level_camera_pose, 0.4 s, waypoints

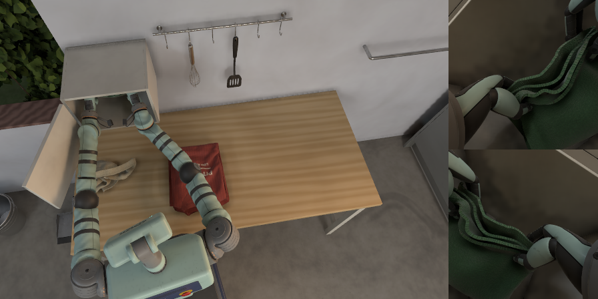R -425 1085 885, -42 33 85, -5 -94 34, 4, tips 14 30 104, 18 48 106, 1 46 105. L -562 1086 864, -5 34 94, 6 94 -34, 6, tips 15 -33 103, 20 -51 104, 4 -52 104. Base. Camera 2335, 0 89 46, 100 0 0
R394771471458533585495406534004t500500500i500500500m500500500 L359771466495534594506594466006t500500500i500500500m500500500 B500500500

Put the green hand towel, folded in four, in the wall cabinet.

R396785469459537583494408538000t504535481i498475486m503489494 L361785464496538592506592462000t503469482i496521490m500510496
